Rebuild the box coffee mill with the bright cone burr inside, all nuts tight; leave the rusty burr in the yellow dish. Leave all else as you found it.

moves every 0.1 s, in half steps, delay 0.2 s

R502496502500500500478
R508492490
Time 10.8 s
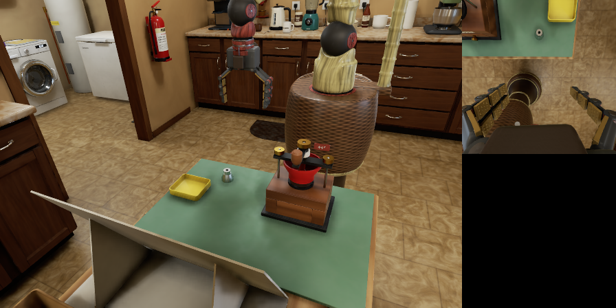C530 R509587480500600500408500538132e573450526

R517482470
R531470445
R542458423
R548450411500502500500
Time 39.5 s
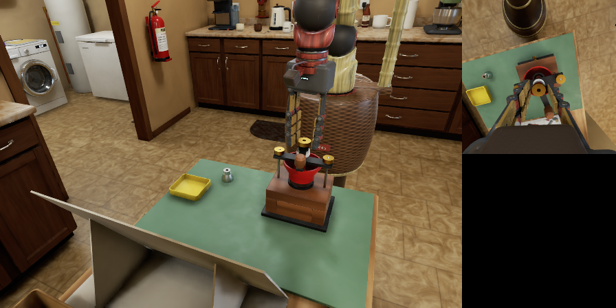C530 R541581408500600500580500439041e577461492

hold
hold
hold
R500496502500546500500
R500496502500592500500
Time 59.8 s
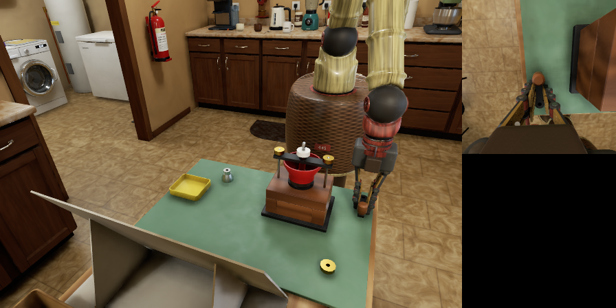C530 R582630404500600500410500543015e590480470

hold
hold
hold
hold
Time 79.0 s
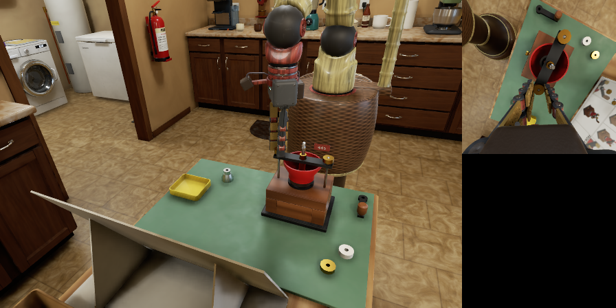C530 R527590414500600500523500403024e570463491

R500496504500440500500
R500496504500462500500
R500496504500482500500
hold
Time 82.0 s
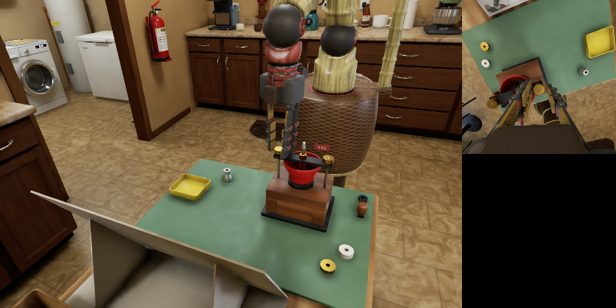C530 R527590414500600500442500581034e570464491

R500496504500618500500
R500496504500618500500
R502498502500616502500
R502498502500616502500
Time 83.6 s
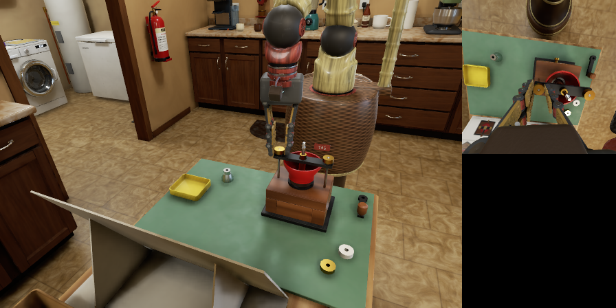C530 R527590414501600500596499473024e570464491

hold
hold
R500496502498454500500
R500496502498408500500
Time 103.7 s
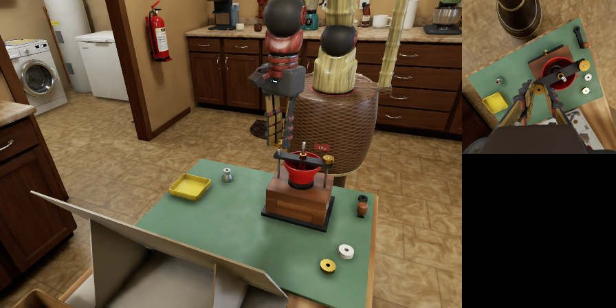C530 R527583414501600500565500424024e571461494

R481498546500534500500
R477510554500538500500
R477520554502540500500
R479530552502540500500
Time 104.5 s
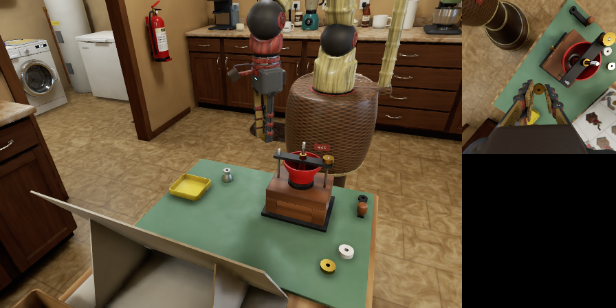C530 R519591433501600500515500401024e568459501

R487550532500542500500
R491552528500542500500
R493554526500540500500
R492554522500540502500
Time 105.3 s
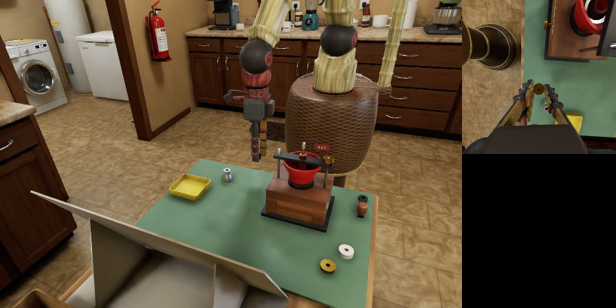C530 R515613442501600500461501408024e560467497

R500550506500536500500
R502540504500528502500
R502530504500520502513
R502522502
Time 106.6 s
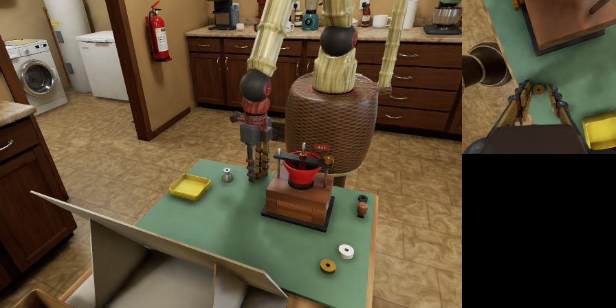C530 R515629443501600501435501424037e554476490

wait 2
R502480500
R502460500498502500500
R502442498498510500500
R504434500500520500500
R510422492500530500500
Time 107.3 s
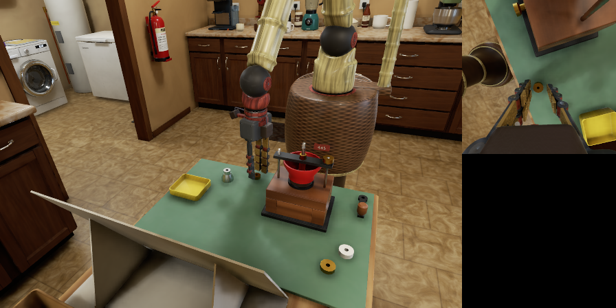C530 R515623443501600500433500426037e556472493

R516412486500536500500
R522408478502538500500
R525412473502538500500
R533418467500540500500
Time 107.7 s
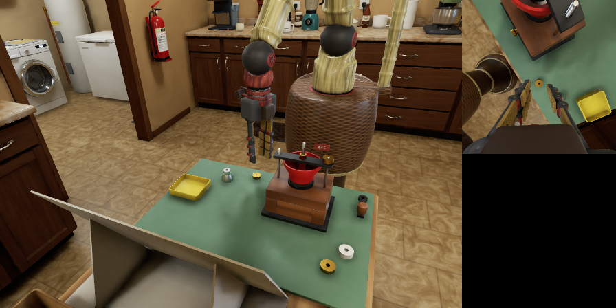C530 R518606440500600500417500444037e563464499

R537420461500540500500
R543426457500538498500
R545430453500538498500
R549438451500538500500
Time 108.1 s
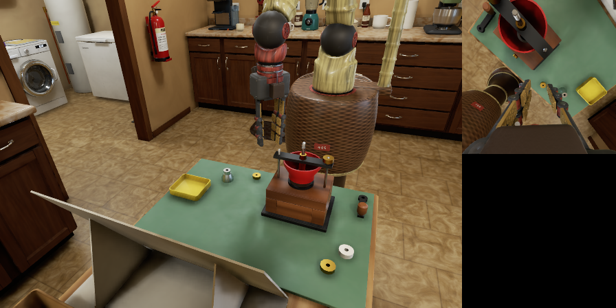C530 R525590432500600500405500469037e571458502

R551442447500538500500
R555450443500538498500
R557456441500538498500
R561466439500538500500
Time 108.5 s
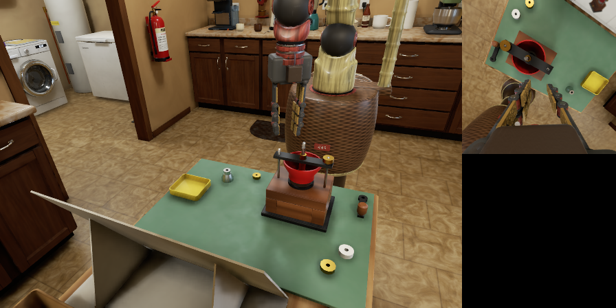C530 R536579421500600500400500496037e577456501

R561476437500538500500
R561492439498538498500
R555510443498536498500
R541528459498530500500
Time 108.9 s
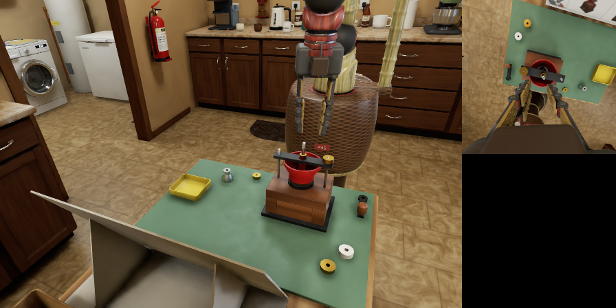C530 R550574406500600501404500526037e581457495

R525538475500524500500
R510534492498518498500
R502522500498512498500
hold
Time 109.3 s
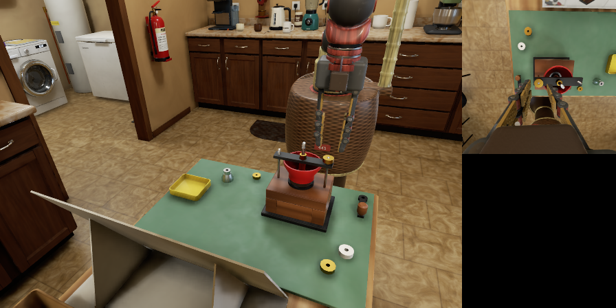C530 R555581401500600501409500541037e582461488

R500500504
hold
hold
hold
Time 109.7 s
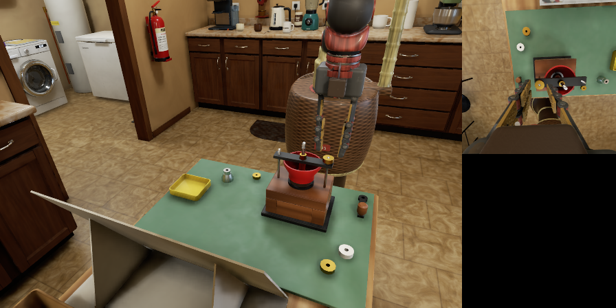C530 R555583401500600500410500543037e582462488

hold
R496496504
hold
hold
hold
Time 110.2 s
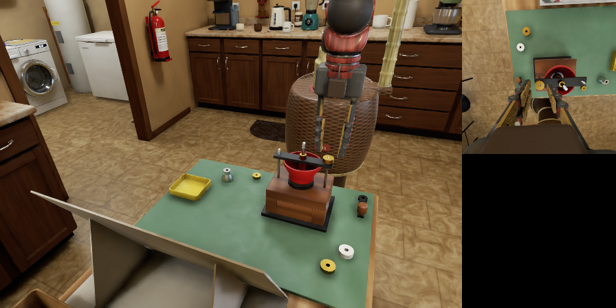C530 R555583401500600500410500543037e582462488

R498516504
R498534504500500500477
R498538504
R498524502
R500510504
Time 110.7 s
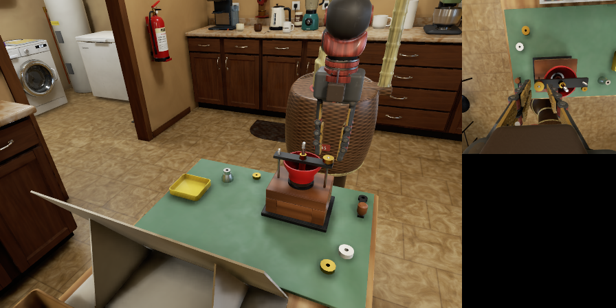C530 R554588401501600501410500543037e581464486

hold
R500496504
hold
hold
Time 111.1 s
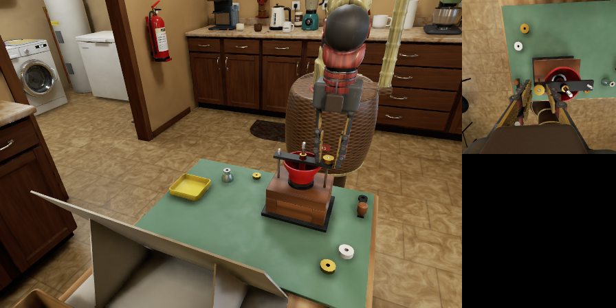C530 R554590401500600500410500543027e581464485

hold
hold
R500498502498458500500
R500496502498416500500
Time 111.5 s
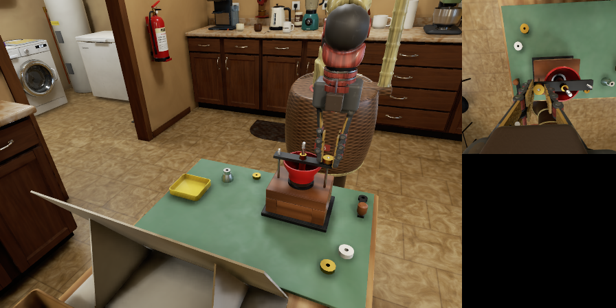C530 R554590401500600501410500543024e581464485

R500496502500396500500
R500496502500394498500
R500496502500394498500
R500496502500394498500
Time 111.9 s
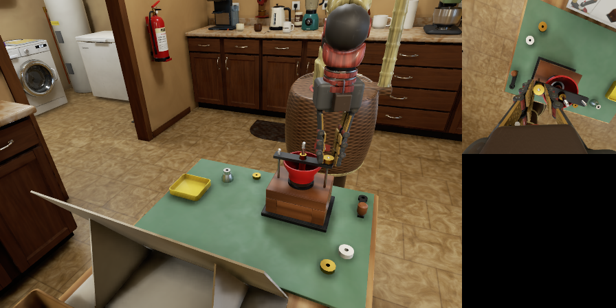C530 R554590401500600500401500488023e581464485

R500496502500394498500
R500496502500394498500
R498496502500394498500
R498496502500394498500
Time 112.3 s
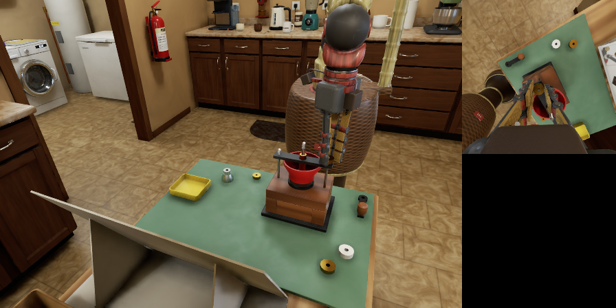C530 R554590401500600500436500423023e581464485

R498496502500394500500
R498496502500394500500
R498496502500392500500
R498496502500394500500
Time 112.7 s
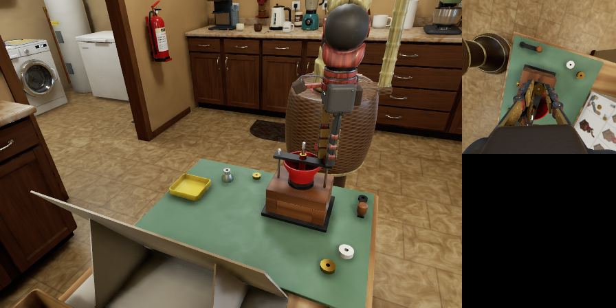C530 R555590401500600500507500400023e581464485

R498496502500404500500
R498496502500418500511
R498496502500440500500
R498496502500462500500
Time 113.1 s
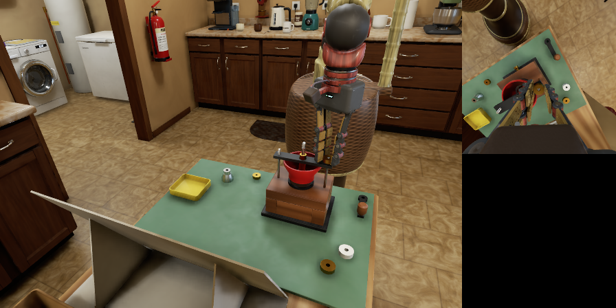C530 R555590401500600500571500429023e581464485

R498496502500482500500
hold
hold
hold
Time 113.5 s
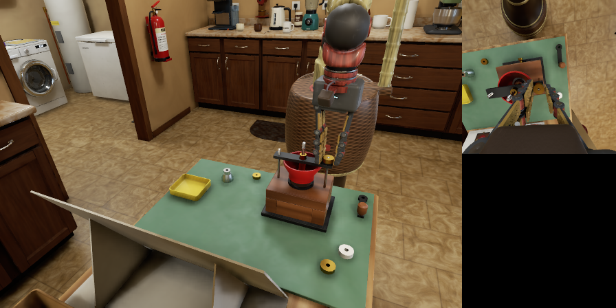C530 R554590401500600500586500448034e581464485

hold
hold
R498498504500546500500
R498498502500592500500
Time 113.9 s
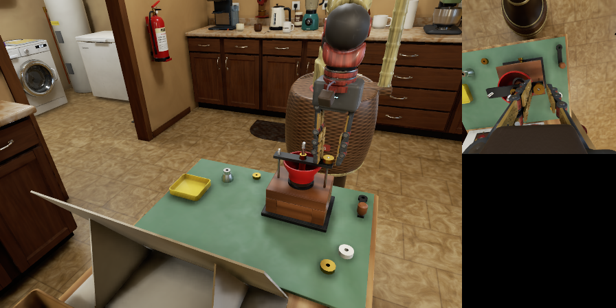C530 R554590401500600500585500448035e581464485

R498498502500616500500
R500496502500616500500
R500496504500616500500
R500496504500618502500
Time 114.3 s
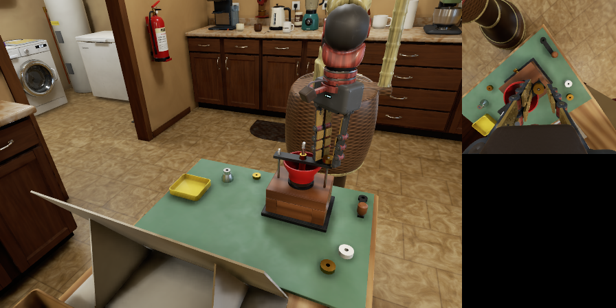C530 R554590401501600500529500404035e581464485

R498498504500618502500
R498498502500616500500
R498498502500616500500
R498496502500618500500
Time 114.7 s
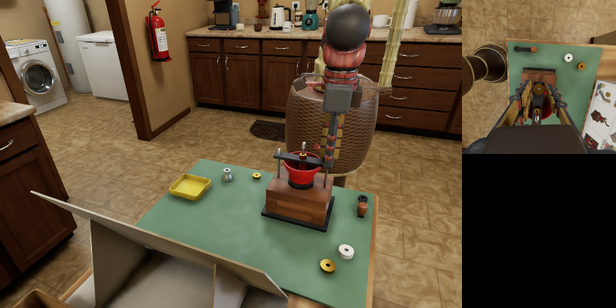C530 R554590401500600500449500414035e581464485

R500496504500618500500
R500496504500616500500
R500498504500616500500
R498498502500616502500
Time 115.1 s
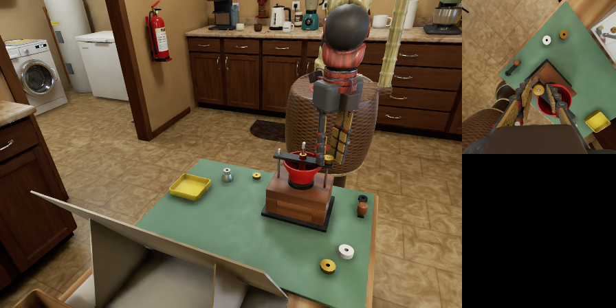C530 R554590401501600500402501481035e581464485

R498498502500616502500
R498496504500616500500
R500496504500618500500
R500496504500618500500
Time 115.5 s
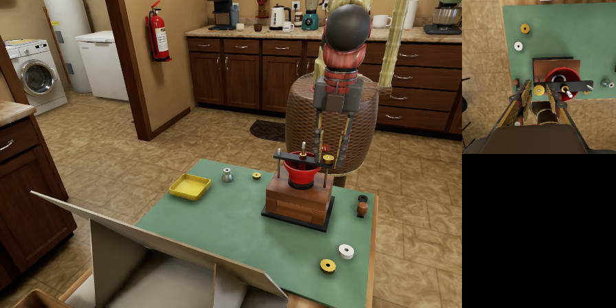C530 R554590401500600501426500568035e581464485

R500498502500616500500
R498498502500616500500
R498498504500618500500
R498496504500618502500
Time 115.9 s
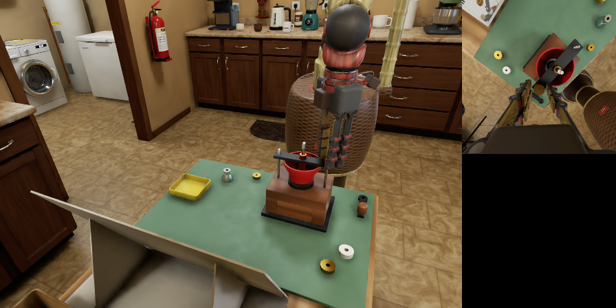C530 R554590401500600501490499600035e581465485

R500496504500616502500
R500496502498616500500
R500498502498616500500
R498496504500614500500
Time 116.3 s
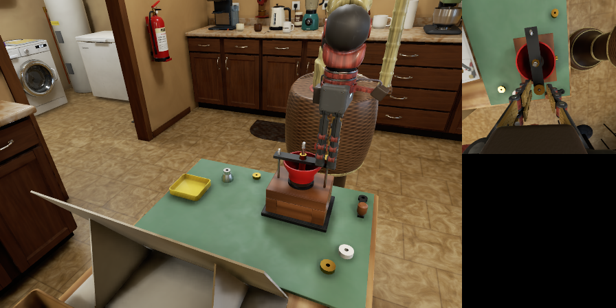C530 R554590401500600501567499574035e581464485

R498496504500602500500
R498496502500584500485
R500498504500560500500
R500498504500538500500
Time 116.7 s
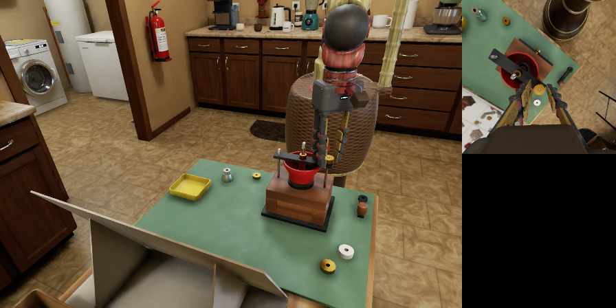C530 R554590401501600500599499510035e581464485

R500498504500518500500
R500496502
hold
hold
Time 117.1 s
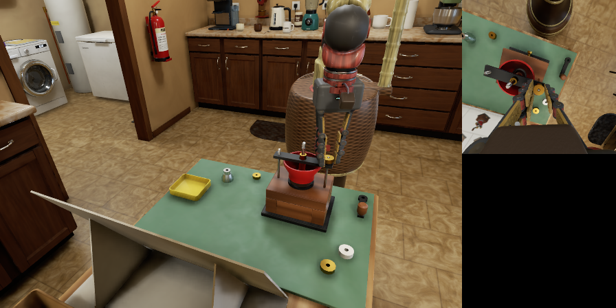C530 R555590401501600501600499493024e581465485

R498496502500500500494
Re498496488
hold
hold
hold
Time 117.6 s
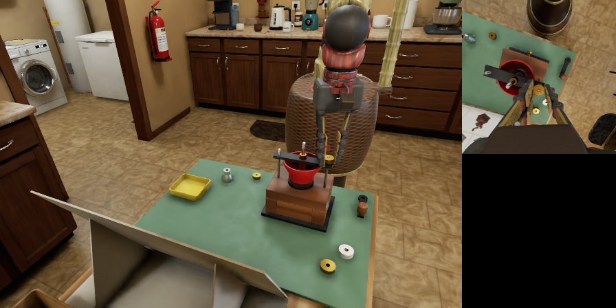C530 R555590401501600501600499493024e580464485

R498496502498454500500
R498496502498408500500
R498496502498384500500
R498496502500382500500
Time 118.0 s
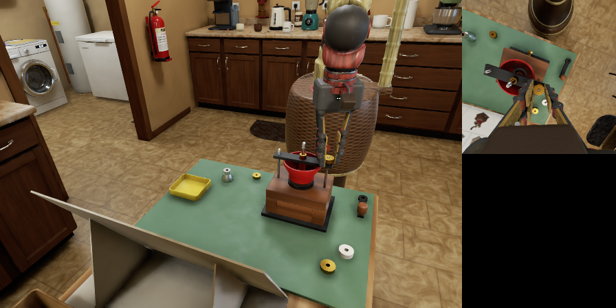C530 R555590401501600501597499523024e580464485

R498496502500382500500
R498496502500384498500
R498496502500384498500
R498496502500382498500
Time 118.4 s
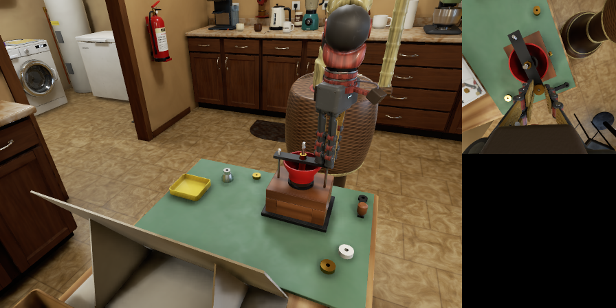C530 R555590401500600501548499588024e581464485

R498496502500382498500
R500496502500382498500
R500496502500384498500
R500496502498384498500
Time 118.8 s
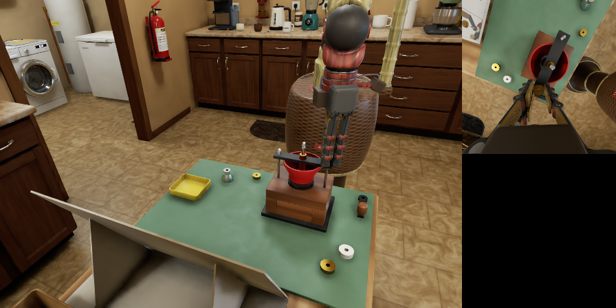C530 R554590401501600501477499597024e580464485

R500496502498382498500
R500496502500382500500
R500494502500384500500
R500494502500384498500
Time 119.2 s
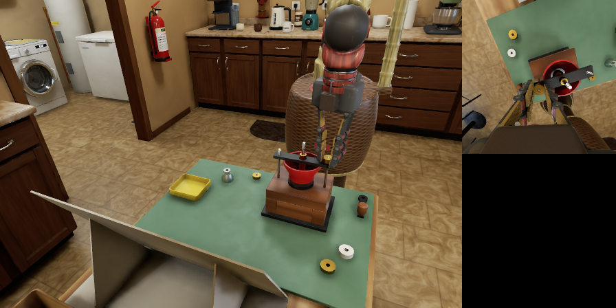C530 R554590401501600501412500548024e581464485

R500494502500382498500
R500494502500382498500
R500494502500384498500
R500494502500384498500
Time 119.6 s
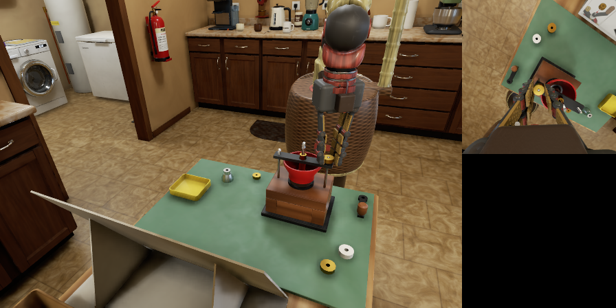C530 R554590401500600501406501467024e581464485

R500494502500384498500
R500494504498382498500
R500494504498382498500
R500494504500384498500
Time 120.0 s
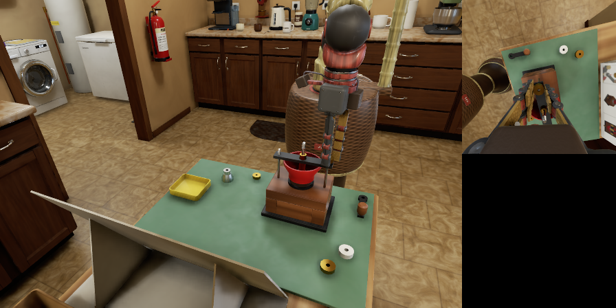C530 R554590401500600501470501404024e581464485

R500494504500384500500
R500494504500386498500
R498494504500398498500
R498494502500416498511
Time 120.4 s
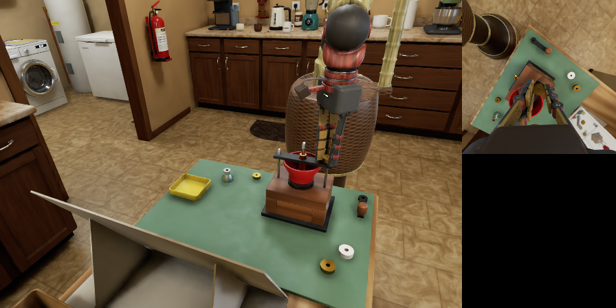C530 R555590401500600501550500414024e581464485

R498494502500440500500
R498494502500462500500
R498494502498482500500
hold
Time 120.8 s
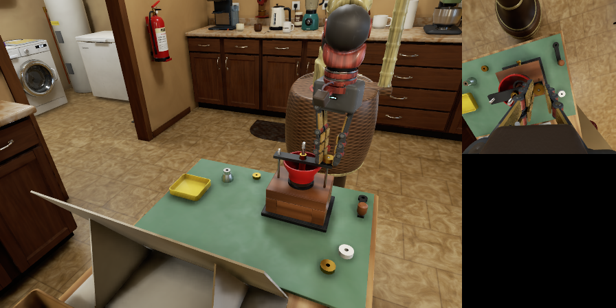C530 R555590401500600501584500445026e581464485

hold
hold
hold
hold
